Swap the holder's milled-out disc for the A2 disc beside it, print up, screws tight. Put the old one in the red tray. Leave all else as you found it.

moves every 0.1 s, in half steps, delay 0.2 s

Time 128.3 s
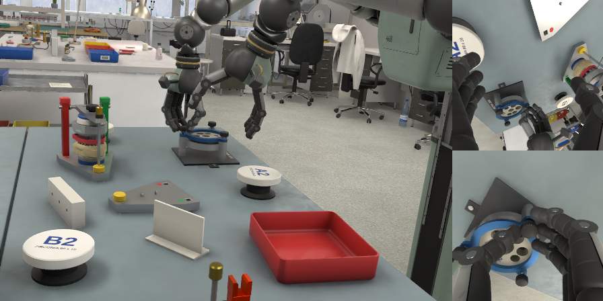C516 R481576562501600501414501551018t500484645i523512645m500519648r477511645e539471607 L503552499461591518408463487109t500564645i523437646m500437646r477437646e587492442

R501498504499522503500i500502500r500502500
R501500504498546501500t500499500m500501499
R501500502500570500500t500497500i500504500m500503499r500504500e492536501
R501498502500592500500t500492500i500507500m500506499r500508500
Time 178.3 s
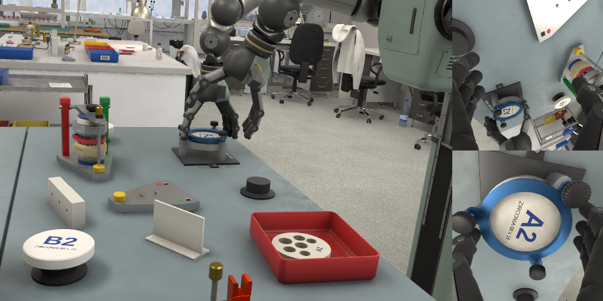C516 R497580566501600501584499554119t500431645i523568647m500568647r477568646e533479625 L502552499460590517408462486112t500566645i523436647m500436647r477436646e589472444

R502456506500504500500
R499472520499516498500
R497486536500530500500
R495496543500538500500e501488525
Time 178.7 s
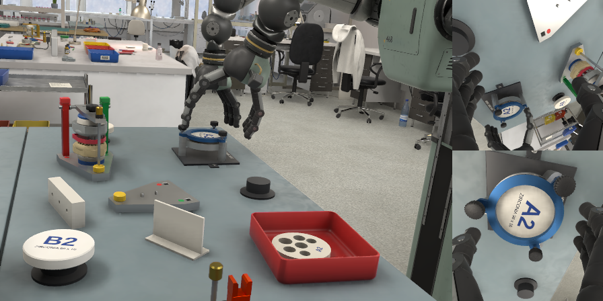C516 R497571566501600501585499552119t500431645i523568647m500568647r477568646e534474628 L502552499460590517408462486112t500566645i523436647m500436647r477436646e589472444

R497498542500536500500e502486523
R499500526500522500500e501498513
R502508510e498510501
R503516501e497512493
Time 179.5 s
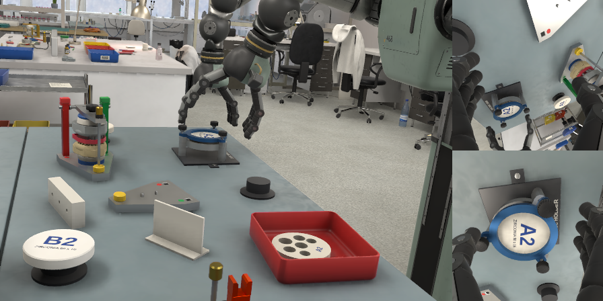C516 R496575575501600501596499528119t500431645i523568647m500568647r477568646e534475633 L502552499460590517408462486112t500566645i523436647m500436647r477436646e589472444

R503500492
R505498490
R505498492
R505500496
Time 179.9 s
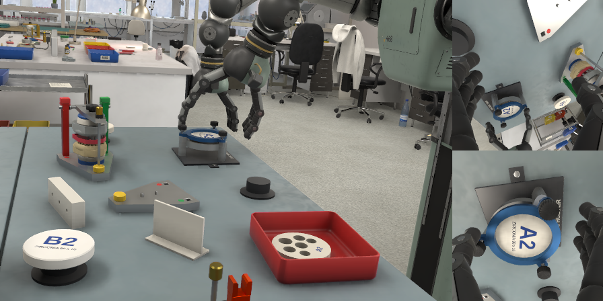C516 R496576573501600501596499528119t500431645i523568647m500568647r477568646e534476631 L502552499460590517408462486112t500566645i523436647m500436647r477436646e589472444

R504496499
R503480501
R504464500500496500500
R516468496500474500500
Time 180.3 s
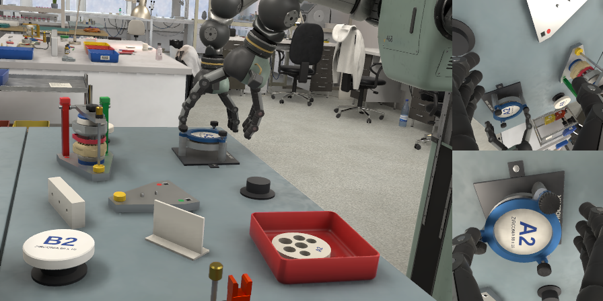C516 R496576572501600501596499528119t500431645i523568647m500568647r477568646e534475631 L502552499460590517408462486112t500566645i523436647m500436647r477436646e589472444

R529480491500450500500
R547492484500436500500
R560496477500428500500
R552498480500432500500
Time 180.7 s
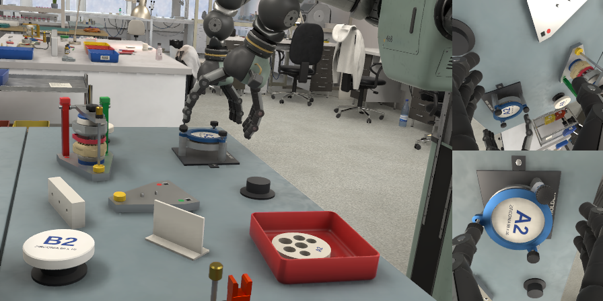C516 R500570570501600501586499552119t500431645i523568647m500568647r477568646e535470631 L502552499460590517408462486112t500566645i523436647m500436647r477436646e589472444

R537498485498440501500
R521504494500464500500
R507508502
R501514504
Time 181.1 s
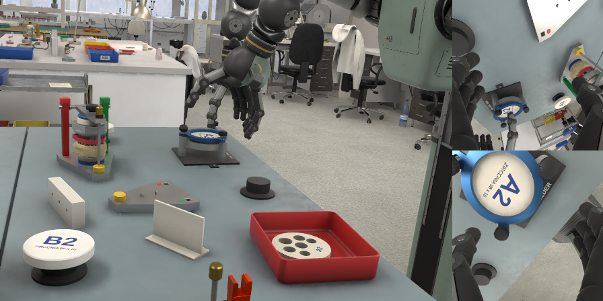C516 R510570566500600501553499585119t500431645i523568647m500568647r477568646e536467630 L502552499460590517408462486112t500566645i523436647m500436647r477436646e589472444

R501520504
R503522503
R503518503
R503510501498500501500
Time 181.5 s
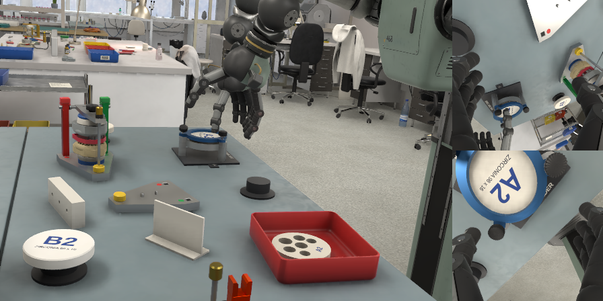C516 R510574566501600502551498586119t500431645i523568647m500568647r477568646e535470629 L502552499460590517408462486112t500566645i523436647m500436647r477436646e589472444

hold
hold
hold
R507498506
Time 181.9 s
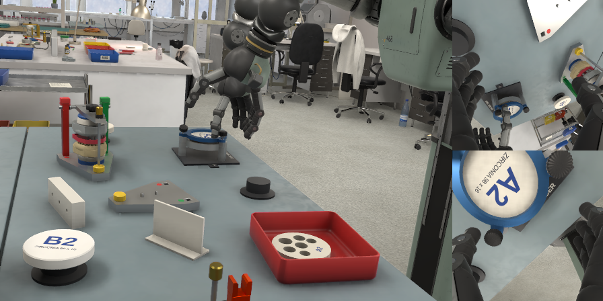C516 R510576566500600501551499586119t500431645i523568647m500568647r477568646e535471629 L502552499460590517408462486112t500566645i523436647m500436647r477436646e589472444

R510498509
R511498511
R511498511
hold
R503496503
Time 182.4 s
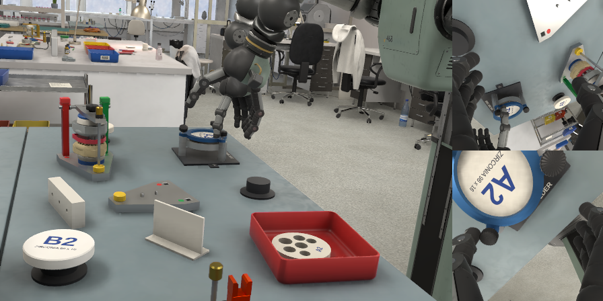C516 R512576568500600501551499586119t500431645i523568647m500568647r477568646e535470632 L502552499460590517408462486112t500566645i523436647m500436647r477436646e589472444

R501480502
R501466502500502500500
R489470500500510500500
R475482497499520498500 L503498503
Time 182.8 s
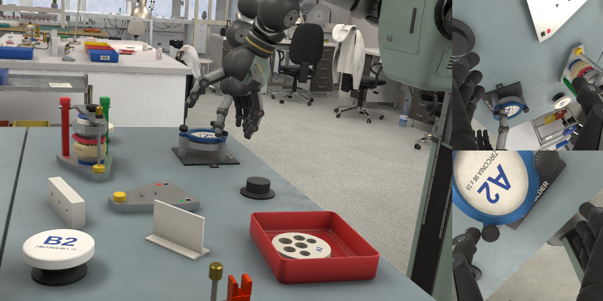C516 R512572568500600501552499586119t500431645i523568647m500568647r477568646e535468632 L502552499460590517408462486112t500566645i523436647m500436647r477436646e589472444

R454492492500526500500
R440498489500528500500
R449500490500528500500
R466498494500524500500
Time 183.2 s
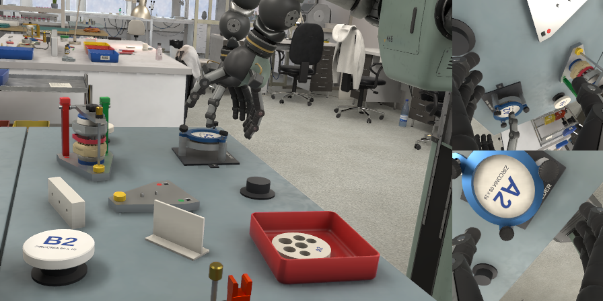C516 R505570566501600501564499577119t500431645i523568647m500568647r477568646e535470628 L502552499460590517408462486112t500566645i523436647m500436647r477436646e589472444

R485500499501514502500
R496506501
R501516504
R503522503
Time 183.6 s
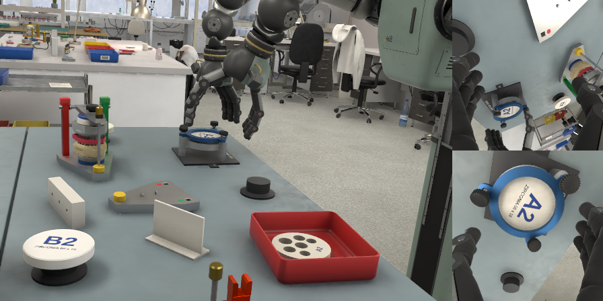C516 R498571564501600501574498567119t500431645i523568647m500568647r477568646e535472624 L502552499460590517408462486112t500566645i523436647m500436647r477436646e589472444

R501522502
R499518503
R497510503
R493500505
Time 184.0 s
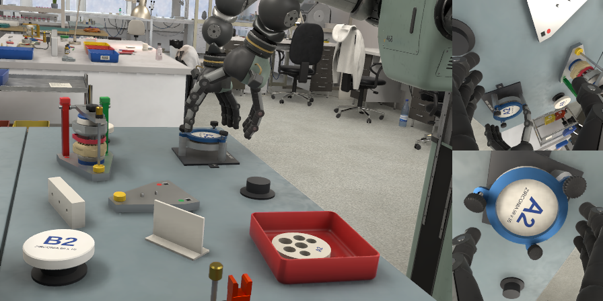C516 R498575564501600501574499567119t500431645i523568647m500568647r477568646e534475623 L502552499460590517408462486112t500566645i523436647m500436647r477436646e589472444

R492498507
R492498507
R493498505
R499494503
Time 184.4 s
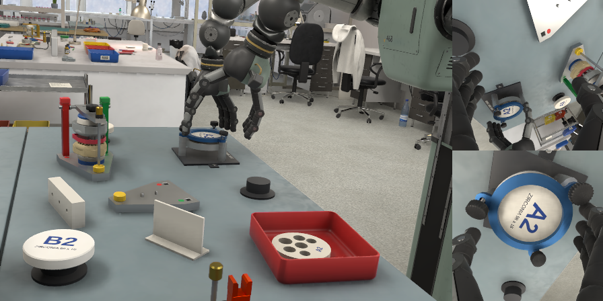C516 R496576565501600501574499567119t500431645i523568647m500568647r477568646e534475623 L502552499460590517408462486112t500566645i523436647m500436647r477436646e589472444

R503480503
R503464503
R506468504500504500500
R510482505500506500500
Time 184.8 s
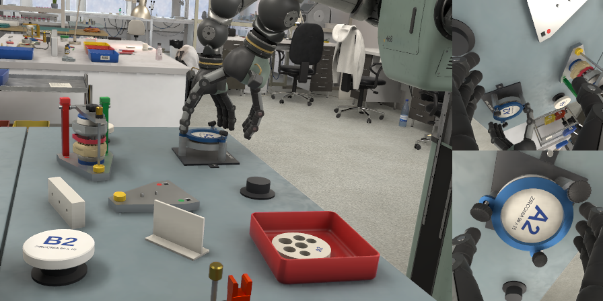C516 R495573565501600501574499567119t500431645i523568647m500568647r477568646e535473623 L502552499460590517408462486112t500566645i523436647m500436647r477436646e589472444

R511492506498506501500
R511496506498506501500
R508500505500504500500
hold
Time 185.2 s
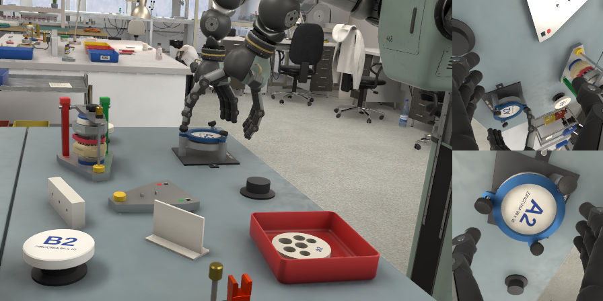C516 R496570566500600501577499564119t500431645i523568647m500568647r477568646e535472626 L502552499460590517408462486112t500566645i523436647m500436647r477436646e589472444

hold
R501498502
R501500502
R501510504
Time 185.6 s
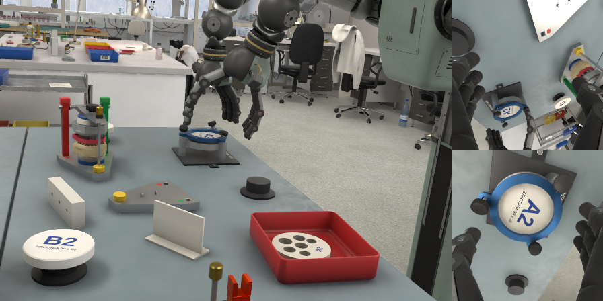C516 R497570566500600501578499563119t500431645i523568647m500568647r477568646e535472626 L502552499460590517408462486112t500566645i523436647m500436647r477436646e589472444

R503524503
R503538503
R503544501
R501536502
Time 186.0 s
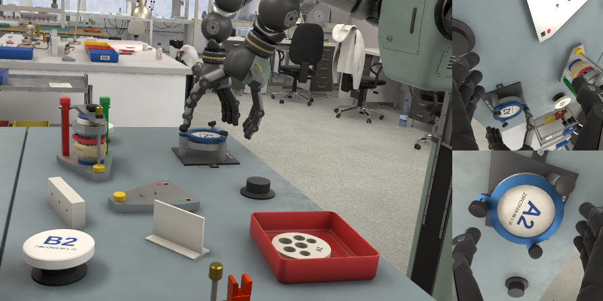C516 R497574566500600501578499563119t500431645i523568647m500568647r477568646e534475625 L502552499460590517408462486112t500566645i523436647m500436647r477436646e589472444

R501520504
R503508503
hold
hold
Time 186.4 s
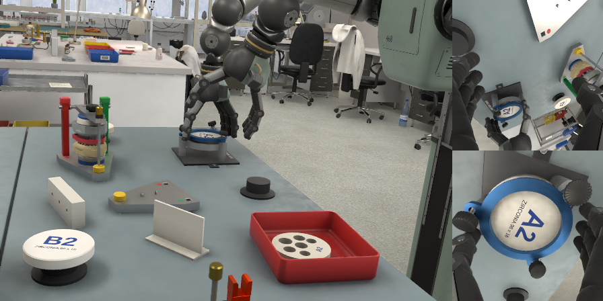C516 R497581566501600501578499563119t500431645i523568647m500568647r477568646e533478625 L502552499460590517408462486112t500566645i523436647m500436647r477436646e589472444

hold
Rt500503500i500497500m500497500r500496500
Rt500505500i500496500m500495500r500495500
Ri500496500r500495500
Rt500503500i500496500m500496500r500495500
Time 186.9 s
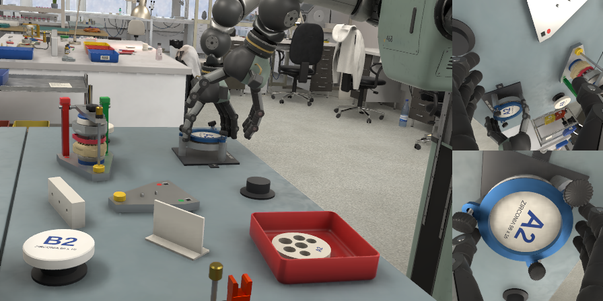C516 R497581566500600501578499563114t500433645i523565647m500565647r477565647e533478625 L502552499460590517408462486112t500566645i523436647m500436647r477436646e589472444

Rt500503500i500496500m500496500r500495500
Ri500496500m500496500r500495500
Rt500503500i500496500m500496500r500495500
Rt500498500i500496500m500501500r500495500
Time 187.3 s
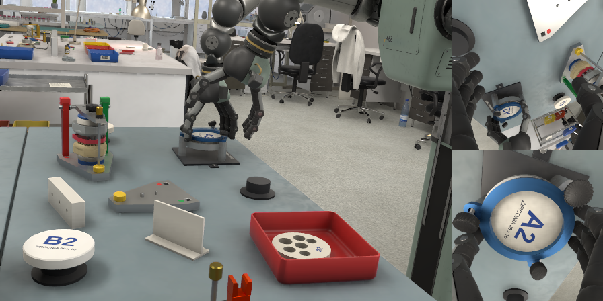C516 R497581566500600501578499563106t500437645i523560647m500560647r477558647e533478625 L502552499460590517408462486112t500566645i523436647m500436647r477436646e589472444

Ri500496500m500501500r500495500
Ri500496500r500495500
Ri500496500r500495500
Ri500501500r500495500
Ri500501500r500495500
